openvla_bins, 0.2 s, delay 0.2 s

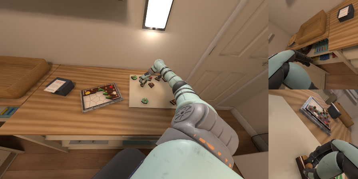R 80 -56 801, -9 67 73, -99 4 -16, 9, tips 13 29 104, 20 50 105, 5 49 105. L -542 248 78, -9 67 73, 67 59 -46, 81, tips 13 10 103, 18 -89 104, 3 -90 105. Base. Head -42 42. Camera 577, 9 -67 -73

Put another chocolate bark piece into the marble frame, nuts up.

129 121 120 128 128 128 0 128 128 128 128 127 128 128 128 128 128 128 128 128 128 128 255 128 128 128 128 128 128 128 128 128 128 128 128 128 128
